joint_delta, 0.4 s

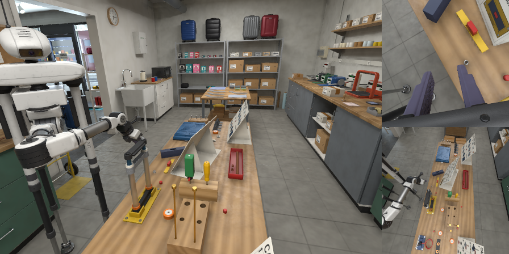R joints 9 92 -85 134 -89 58 8, 363 401 209, -28 48 -83, 88 47 -2, 34. Torso joints 683. Base. Camera 1398 120 685, -80 48 -35, 53 85 -3

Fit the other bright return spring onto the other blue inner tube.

R449461375465326471615500 B500500500
